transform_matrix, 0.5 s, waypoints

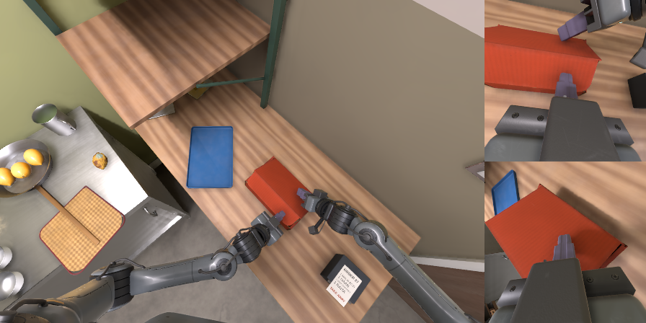R 428 -190 137, 51 42 -75, 16 -91 -40, 0. L 325 -116 153, 59 -53 -61, -66 -75 0, 0. Base. Camera 215 9 929, 36 6 -93, 16 -99 0
right matrix: 0.848 0.156 0.507 0.428 -0.082 -0.905 0.417 -0.190 0.524 -0.395 -0.755 0.137; gripper: 0.000
left matrix: 0.454 -0.664 0.595 0.325 -0.400 -0.748 -0.529 -0.116 0.796 0.002 -0.605 0.153; gripper: 0.000
base: 0.000 0.000 0.000

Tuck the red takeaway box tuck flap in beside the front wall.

right matrix: 0.848 0.157 0.506 0.423 -0.082 -0.905 0.417 -0.187 0.523 -0.395 -0.755 0.131
left matrix: 0.454 -0.664 0.594 0.323 -0.402 -0.747 -0.529 -0.115 0.795 0.001 -0.607 0.128
